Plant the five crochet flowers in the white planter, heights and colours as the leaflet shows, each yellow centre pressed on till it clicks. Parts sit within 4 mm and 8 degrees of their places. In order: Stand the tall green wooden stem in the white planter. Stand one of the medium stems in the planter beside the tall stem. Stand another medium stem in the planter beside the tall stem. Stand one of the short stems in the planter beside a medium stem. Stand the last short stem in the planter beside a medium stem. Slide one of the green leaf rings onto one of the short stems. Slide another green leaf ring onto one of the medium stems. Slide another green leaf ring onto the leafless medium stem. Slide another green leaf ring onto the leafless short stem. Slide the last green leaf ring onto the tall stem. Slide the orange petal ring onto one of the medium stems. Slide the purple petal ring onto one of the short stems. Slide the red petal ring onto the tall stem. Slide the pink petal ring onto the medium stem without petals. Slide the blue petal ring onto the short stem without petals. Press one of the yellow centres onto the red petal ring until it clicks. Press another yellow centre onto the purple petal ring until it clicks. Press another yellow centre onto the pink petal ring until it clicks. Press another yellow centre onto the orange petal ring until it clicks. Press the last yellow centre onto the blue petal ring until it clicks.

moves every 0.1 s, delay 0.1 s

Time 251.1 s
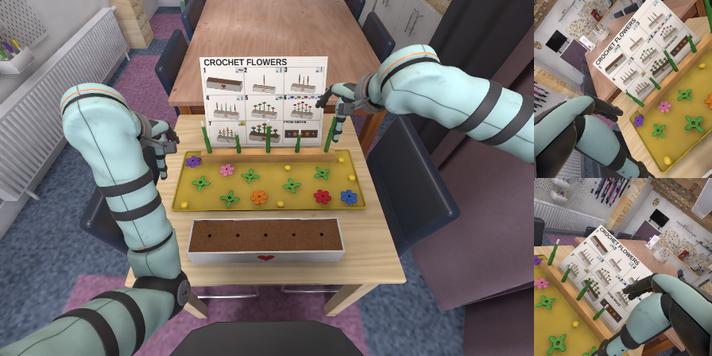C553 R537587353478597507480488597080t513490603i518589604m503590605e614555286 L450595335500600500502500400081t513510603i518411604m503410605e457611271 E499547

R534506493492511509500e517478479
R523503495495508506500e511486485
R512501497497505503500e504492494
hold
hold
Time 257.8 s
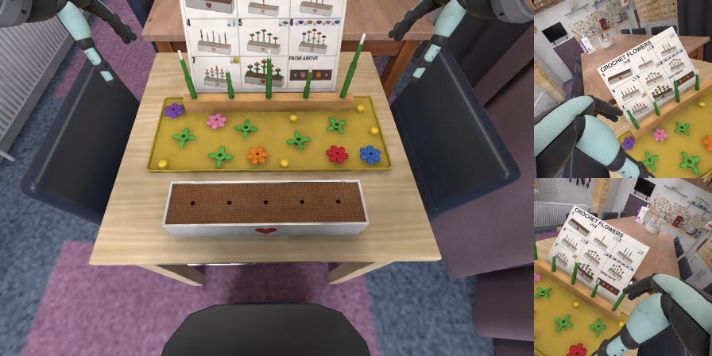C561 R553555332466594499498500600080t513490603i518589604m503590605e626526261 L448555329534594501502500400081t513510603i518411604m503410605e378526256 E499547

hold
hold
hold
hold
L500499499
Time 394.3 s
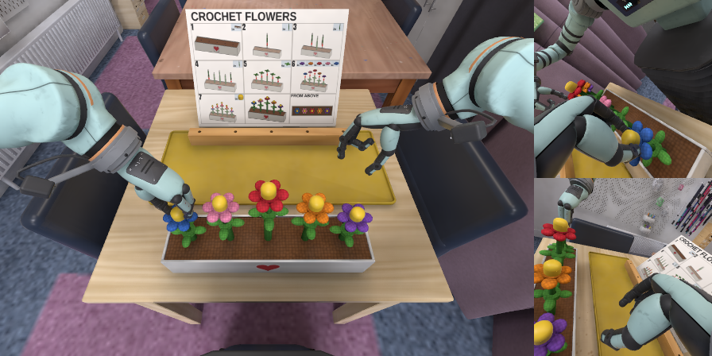C554 R540580315478594474423500564025t513514605i513565606m505536562e623555266 L466586293500600500403500525010t513477605i513445605m505463557e382538265 E500540

R499498525 L500496499t500502500i500498500
R500499528 L500492499t500503500i500497500
R500499527 L500486499t500506500i500494500m500500501
R500498520 L499480501500499500500t500508500i500492500m500501503
R500498511 L500478505500497500500i500493500m500500504
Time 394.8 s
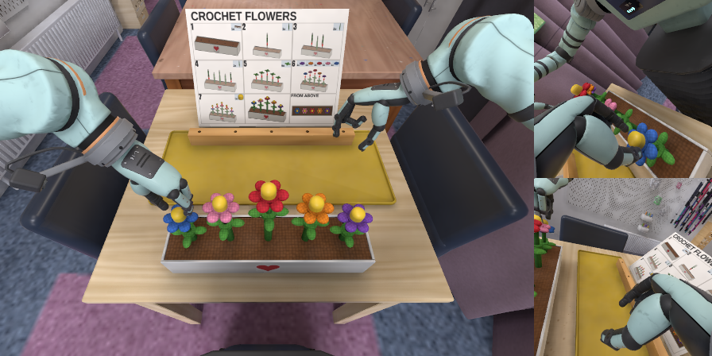C554 R540579328478594473423500564025t513514605i513565606m505536562e617557273 L466582293500600500403500525017t513481604i513440605m505463557e382536265 E500540

R500498504 L500485511500491500500m500500504
R500499501500500499500 L499494517500486500500m500500503
L499499520500483500500e501497501
L499501522501483500500m500500501e502497502
L499501522501483500500
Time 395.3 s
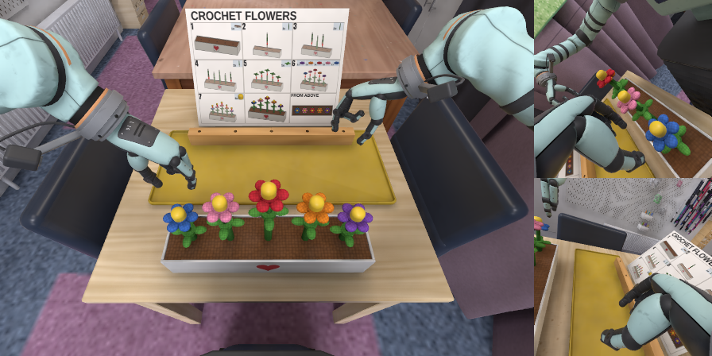C554 R540579331479594473423501564025t513514605i513565606m505536562e615557275 L466577302500600499400500503025t513486604i513435605m505464562e382533265 E500540

L499500522500482500500
L499500522500482500500
L499500522501483500500
L499501522501483501500
L499500522501483501500
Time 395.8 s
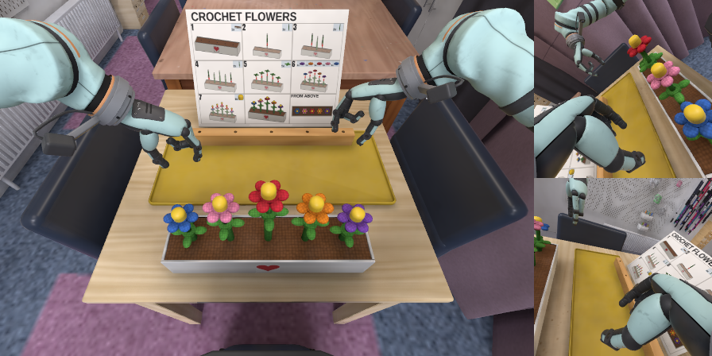C554 R540580331479594473423501564025t513514605i513565606m505536562e615557275 L465579315500600499405500470025t513487604i513435605m505464562e384532266 E500540

L499500522501483500500
L499500522501483500500
L499500520501484500500
L499500517501486500500
L500499512501490500500
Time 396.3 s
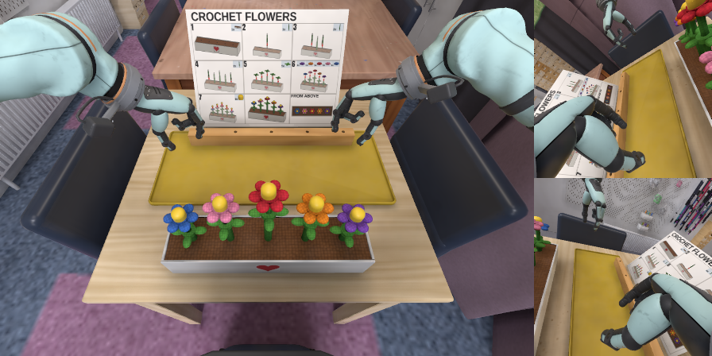C554 R540580331479594473423501564025t513514605i513565606m505536562e615557275 L465579327500600499419500442025t513487604i513435605m505464562e387532270 E500540

L500499507500493500500
hold
hold
L500498499
hold
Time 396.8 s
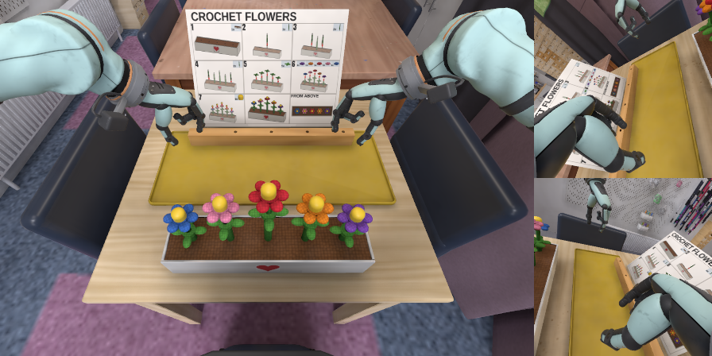C554 R540580331479594473423501564025t513514605i513565606m505536562e615557275 L465580330500600499424500435025t513487604i513435605m505464562e388531272 E500540

hold
hold
hold
hold
hold
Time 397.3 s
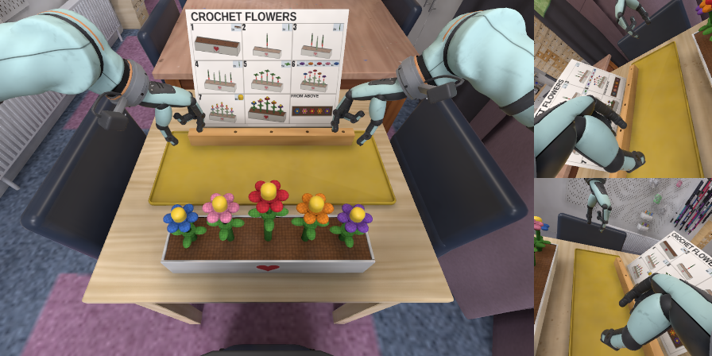C554 R540580331479594473423501564025t513514605i513565606m505536562e615557275 L465579330500600499424500435025t513487604i513435605m505464562e388531272 E500540

done
